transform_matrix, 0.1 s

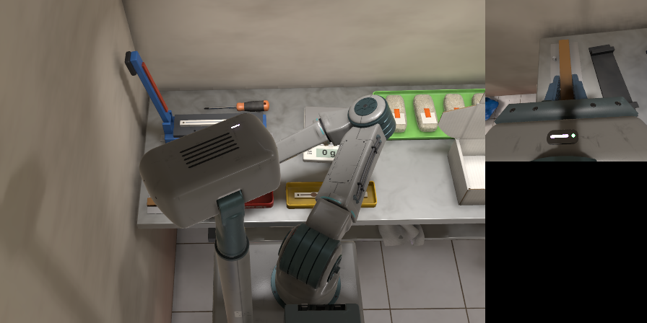R 351 314 869, 0 74 -67, 100 0 0, 23. Base. Camera -448 110 2315, 54 2 -84, 0 -100 -3
matrix: -0.004 1.000 -0.002 0.351 0.673 0.004 0.739 0.314 0.739 0.002 -0.673 0.869; gripper: 0.023
base: 0.000 0.000 0.000

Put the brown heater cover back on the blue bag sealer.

matrix: -0.004 1.000 -0.002 0.350 0.673 0.005 0.740 0.315 0.740 0.002 -0.673 0.875; gripper: 0.000
